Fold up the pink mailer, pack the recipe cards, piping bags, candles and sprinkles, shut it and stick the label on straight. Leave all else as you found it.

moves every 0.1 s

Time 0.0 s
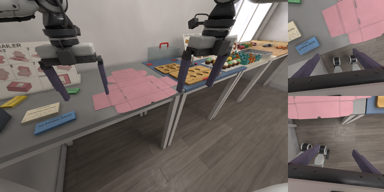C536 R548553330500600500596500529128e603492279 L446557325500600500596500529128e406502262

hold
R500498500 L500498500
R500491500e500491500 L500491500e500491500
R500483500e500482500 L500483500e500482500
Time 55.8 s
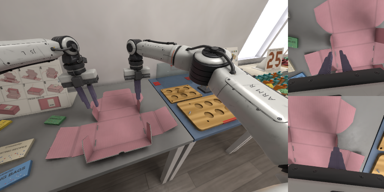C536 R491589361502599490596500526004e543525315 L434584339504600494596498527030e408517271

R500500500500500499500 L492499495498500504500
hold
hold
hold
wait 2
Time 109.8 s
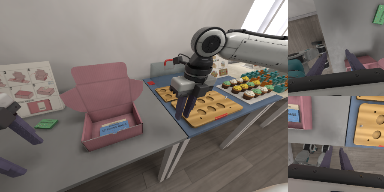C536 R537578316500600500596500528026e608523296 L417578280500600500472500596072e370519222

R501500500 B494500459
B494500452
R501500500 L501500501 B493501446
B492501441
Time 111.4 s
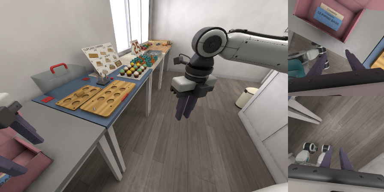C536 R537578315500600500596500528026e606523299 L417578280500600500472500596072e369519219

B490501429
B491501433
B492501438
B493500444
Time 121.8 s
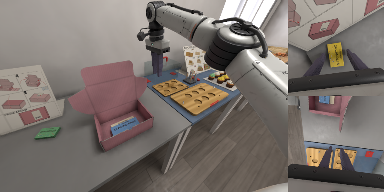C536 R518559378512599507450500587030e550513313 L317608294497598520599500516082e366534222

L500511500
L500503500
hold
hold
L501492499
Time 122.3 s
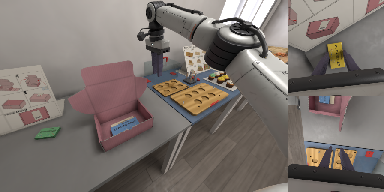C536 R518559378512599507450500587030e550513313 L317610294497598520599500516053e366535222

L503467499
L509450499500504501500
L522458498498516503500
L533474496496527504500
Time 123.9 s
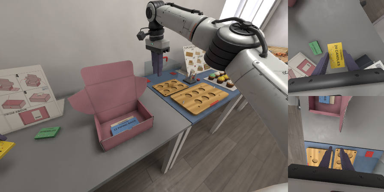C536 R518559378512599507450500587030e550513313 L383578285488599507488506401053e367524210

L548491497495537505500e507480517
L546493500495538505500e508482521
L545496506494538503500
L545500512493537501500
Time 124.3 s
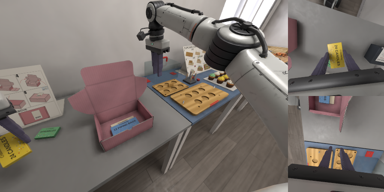C536 R518559378512599507450500587030e550513313 L401576285484598507441496420053e370515220

L544504518492537500500
L543506523491537499500
L542507525491537498500e523492544
L541507525492537498500e526495543
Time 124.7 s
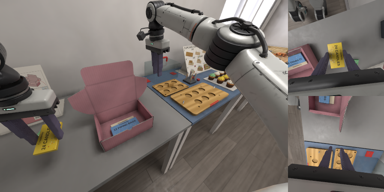C536 R518559378512599507450500587030e550513312 L423578294487599501405487473053e379511240

L541507525492537499500e528499543
L541508526492537499500e532503543
L541508526492538499500e535505540
L540507525492538499500
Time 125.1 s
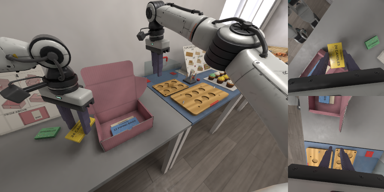C536 R518559378512599507450500587030e550513312 L442581305486599495406489531053e394511259

L540507525492537499500
L540508526492537499500
L540508526492537499500
L533506522493532499500
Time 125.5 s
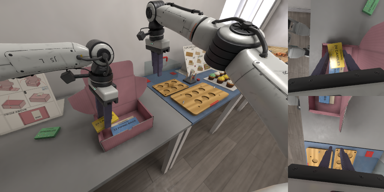C536 R518559378512599507450500587030e550513312 L460584316483598489438498578053e414517274

L517503512497517499500
L504501503
L499500500501500500500
hold
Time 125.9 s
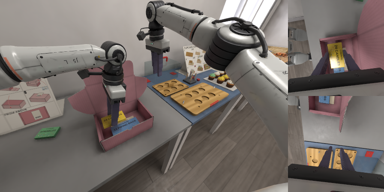C536 R518559378512599507450500587030e550513313 L464585319482598489450500587053e420518277

hold
L500514499
L500529499
L500535500
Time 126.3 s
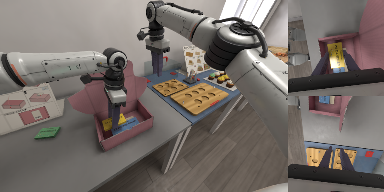C536 R518559378512599507450500587030e550513313 L464592319482598489450500587053e420521277

L501532500
L500524499
L500515500500500500515
L500508500
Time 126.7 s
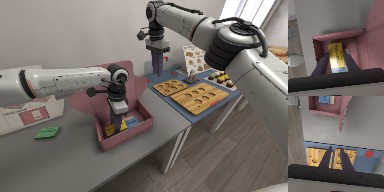C536 R518559378512599507450500587030e550513313 L464603319482598489450500587053e419527279

hold
hold
hold
hold
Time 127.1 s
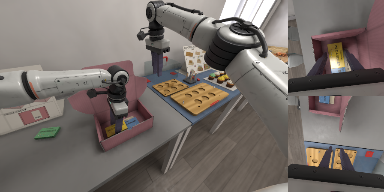C536 R518559378512599507450500587030e550513313 L464603319482598489450500587068e419527279

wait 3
L500497500
L500493501
L500482501
L498471499500500500515
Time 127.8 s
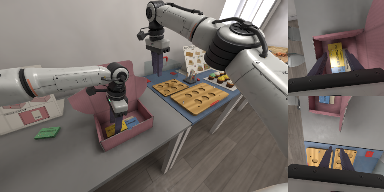C536 R518559378512599507450500587030e550513312 L464599319482598489450500587068e419525278

L491463493501501499500
L481462487501503497500e474477483
L468472478501505495500
L458486471502506494500
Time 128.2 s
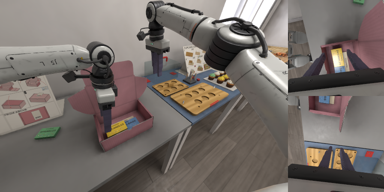C536 R518559378512599507450500587030e550513313 L458585315484598492453500588083e408517271

L454493469502506493500
L452495471501506493500
L449498481501507493500
L446500493501508493500
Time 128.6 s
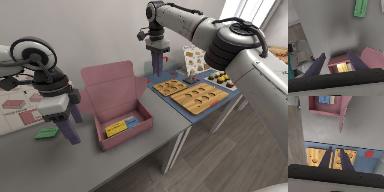C536 R518559378512599507450500587030e550513313 L435582302496600497463501593083e383520252

L445503506501507493500
L446506515502506493500e482513476
L447506520502506493500e488511483
L447506521502507494500e493510491
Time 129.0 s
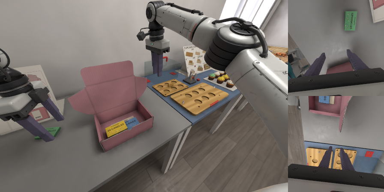C536 R518559378512599507450499587030e550513313 L411584308508600500474502596083e374526240

L447506521502507494500
L447506521503506494500
R500500500 L448506521503506494500
L452505520503506495500
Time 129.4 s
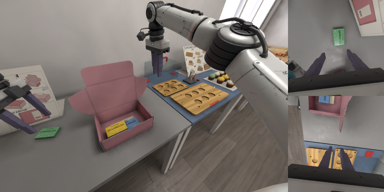C536 R518559378512599507450499587030e550513313 L387586317518598502484502599083e374531241

L471504513
L490502505501501500500
hold
hold
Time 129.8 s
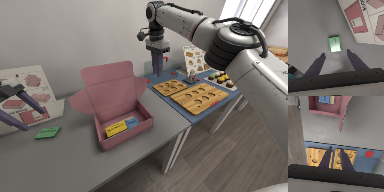C536 R518559378512599507450500587030e550513313 L380587320521598502487500599083e375532245

hold
hold
L501499500
L501499501
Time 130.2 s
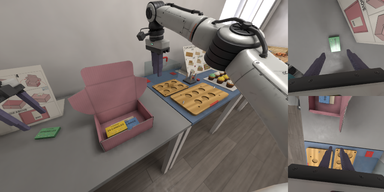C536 R518559378512599507450500587030e550513313 L380587320521598503487500599083e375531244

hold
hold
hold
L503521499
L505542499
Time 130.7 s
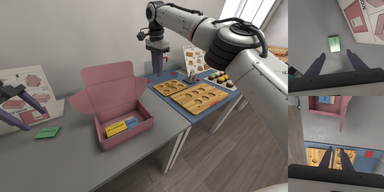C536 R518559378512599507450500587030e550513313 L380590320521598503487500599083e375533244

L504550500
L502546500500500500460
L501532500
L500515500
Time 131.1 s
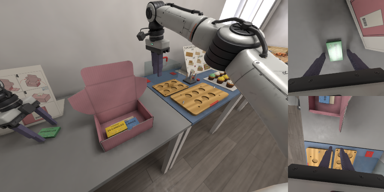C536 R518559378512599507450500587030e550513313 L382610320521598502487501599083e374541244

L500505500
hold
hold
L500496500
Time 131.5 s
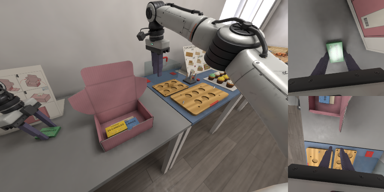C536 R518559378512599507450500587030e550513313 L382611320521598502487500599054e374541244

L502475500e500487498
L506454499e500478497
L522454495500498500500
L540468491500496500500
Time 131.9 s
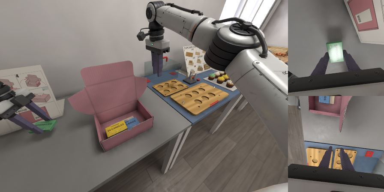C536 R518559378512599507451500587030e550513313 L386596319521598503485500599054e373534242

L551481489500495500500
L556488488499495499500
L557491488499495499500
L557493488499494499500
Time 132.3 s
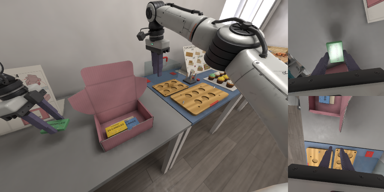C536 R518559378512599507450500587030e550513313 L409589314519598505478500597054e373531240

L558493488500494499500e505491507
L558492488500495499500e508488511
L558492490500495499500
L557493494500494499500
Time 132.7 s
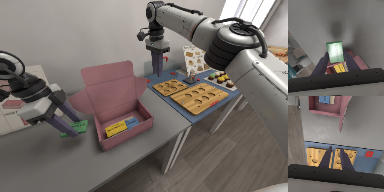C536 R518559378512599507450500587030e550513313 L435586309519598507469500595054e376527245

L556495504500494499500
L556497514500494499500
L553499524500494500500e537492539
L550501530500495500500e541492537
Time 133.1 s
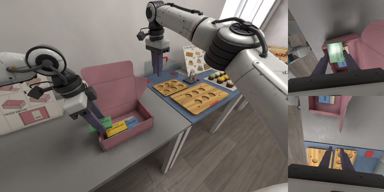C536 R518559378512599507450500587030e550513313 L459585314518598508460500592054e390523260

L548501533501495499500e544494534
L548501534501494499500
L548501534501494499500
L545501531501495500500
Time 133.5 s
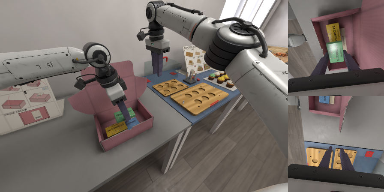C536 R518559378512599507450500587030e550513312 L481585328518598508453501588054e411522274

L527501519502497500500
L508500507
hold
hold
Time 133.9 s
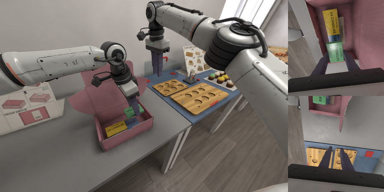C536 R518559378512599507450500587030e550513313 L488585333518598511450500587054e419522277

hold
hold
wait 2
L500501500
hold
